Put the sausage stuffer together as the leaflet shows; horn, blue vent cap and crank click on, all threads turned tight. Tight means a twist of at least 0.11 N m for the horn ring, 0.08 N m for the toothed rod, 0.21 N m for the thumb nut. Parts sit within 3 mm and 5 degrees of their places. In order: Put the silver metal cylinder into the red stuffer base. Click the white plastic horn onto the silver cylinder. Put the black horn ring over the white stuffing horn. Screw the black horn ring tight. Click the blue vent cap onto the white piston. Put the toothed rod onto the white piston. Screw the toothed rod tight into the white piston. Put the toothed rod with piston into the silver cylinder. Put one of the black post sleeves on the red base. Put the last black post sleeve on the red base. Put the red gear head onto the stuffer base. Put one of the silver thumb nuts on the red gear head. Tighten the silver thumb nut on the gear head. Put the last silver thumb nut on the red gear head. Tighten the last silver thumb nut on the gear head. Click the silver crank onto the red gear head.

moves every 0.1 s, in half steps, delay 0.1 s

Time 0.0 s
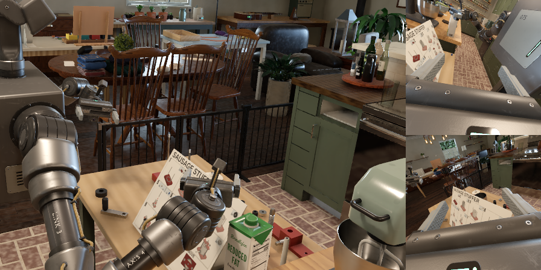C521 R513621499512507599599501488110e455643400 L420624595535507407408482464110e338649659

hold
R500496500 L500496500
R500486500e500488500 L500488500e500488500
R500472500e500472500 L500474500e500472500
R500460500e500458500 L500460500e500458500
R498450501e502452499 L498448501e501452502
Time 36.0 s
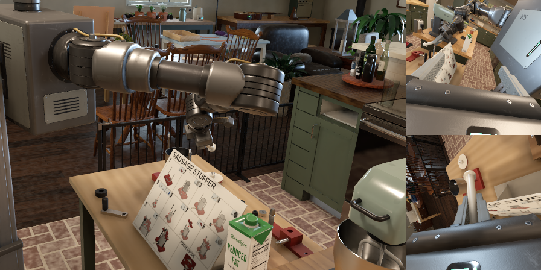C521 R502630575508572569542560432015e533559480 L410585615557507418420482443110e315609657

R422500585506450448500
R421500585505450446500
R426502582506452448500e491530621
R430500574505456451500e487528612
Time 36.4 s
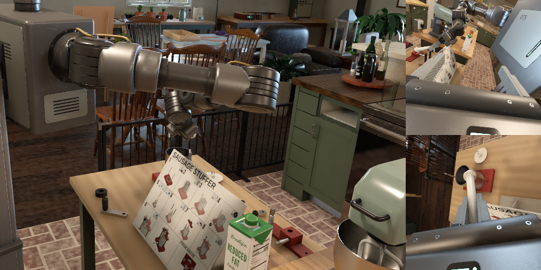C521 R487631591508567574579540454015e533565504 L410585615557507418420482443110e315609657

R442500560505464459500e480524589
R456500544504474470500
R475500528503484480500
hold
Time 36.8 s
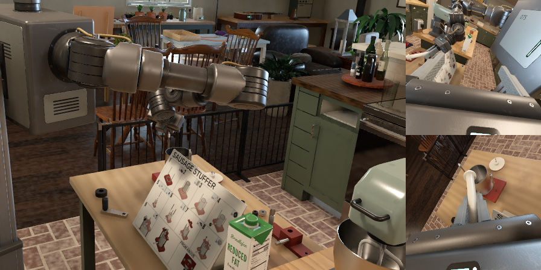C521 R477631603508563577595519474015e530569518 L410585616557507418420482443110e315609657

hold
hold
hold
B500500501
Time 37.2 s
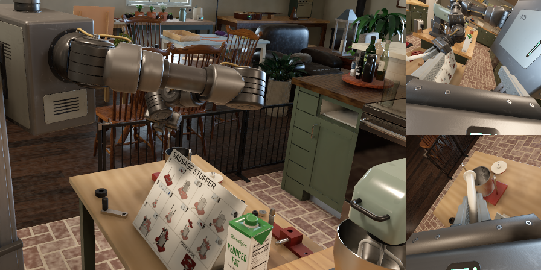C521 R477631603508563578596517476015e530569519 L410585615557507418420482443110e315609657

B497500511
B492500527
B489500540
R491496498 B489500539
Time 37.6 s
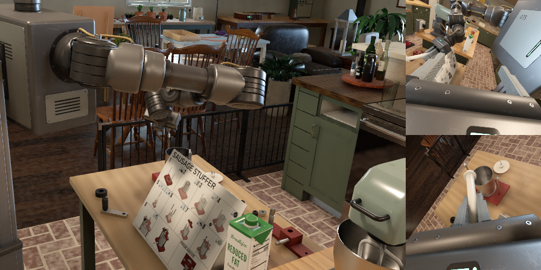C521 R472631607504563578597517481015e529569527 L405585615561507421423482439110e305609650

B492500528
hold
hold
R511504501
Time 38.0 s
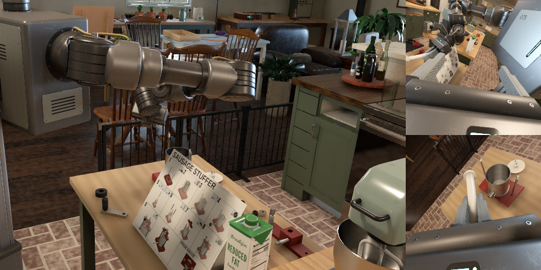C521 R463630610500563578598517487015e527569533 L395584614566507425427482434110e297609645

hold
hold
hold
R490518503500506500500 L509512504503496503500
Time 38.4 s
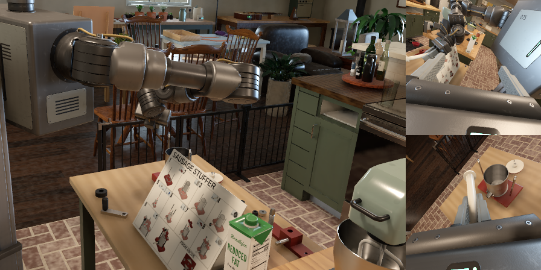C521 R464631610499563578598517487015e527569533 L397585615566507425427482434110e298609645

R488542510498510501500 L532528510505492511500
R478576519498518501500 L559552518509486518500
R470596527499526502500e449606540 L576568524511482524500
R460612528499530502500e435608550 L583580528514478527500
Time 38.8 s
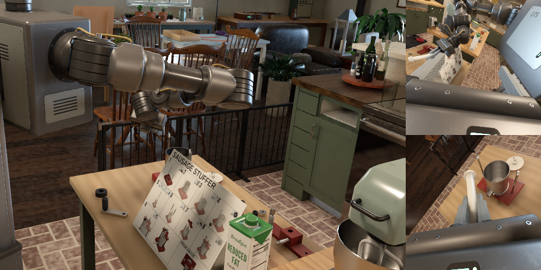C521 R461640613505564577596517479015e521583538 L404591617570515430433479429110e304610647

R458610529500532500500e425578572 L582582531515476529500
R460612526500530500500e413560588 L584582530517476529500
R462614526500532500500e404556586 L586584529517474529500e570500519
R467614524503534497500e394562574 L588582531517474529500e568494520
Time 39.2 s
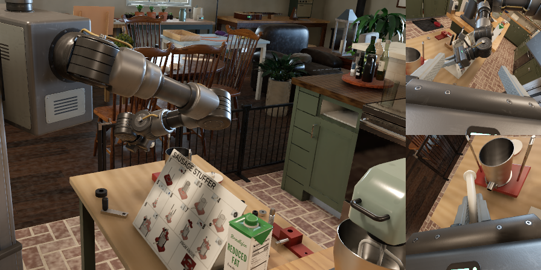C521 R454662618520564574590518460015e506596553 L420607622574534443448475418110e318612651

R468612520504536493500e385576556 L586584531515472529500e573498514
R472604512506536486500 L584582532514472527500
R475594507505538482500 L584582530515472525500
R480580502504538478500 L584582530515472525500
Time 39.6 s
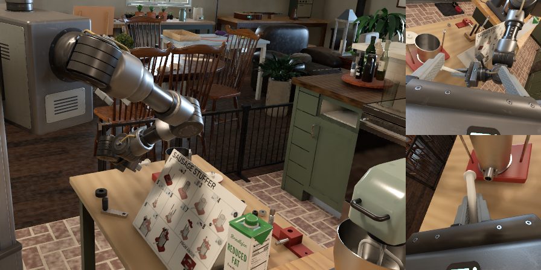C521 R448683622541560569579515441015e483611562 L437623628575552459468476409110e332612652

R485564498504536478500 L584582530515470525500
R493540498504534476500 L584580532515468525500
R504520499504534476500 L582580532517468524500
R516516504502532477500 L583580534517468522500
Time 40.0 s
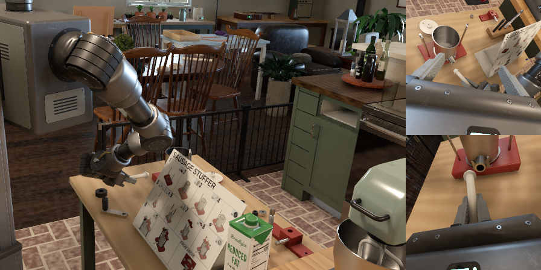C521 R446694622564550558564506424015e463622562 L452638634571567479489481402110e349614650

R523522506501526481500 L582580532517468522500
R523530508501516487500 L582580532516468520500
R521530508 L580576531516470520500
R514522506 L573574529515474516500
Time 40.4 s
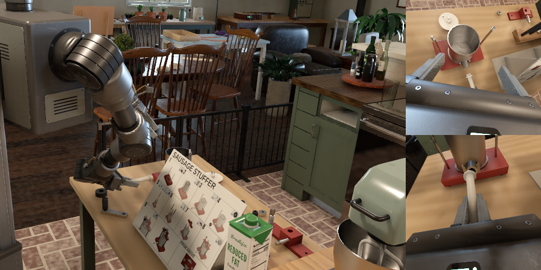C521 R450698624578542547552500415015e452626560 L468653640563578500510492401110e366615644

L565566523514478513500
L546556516508486506500
L530538510
L514520506
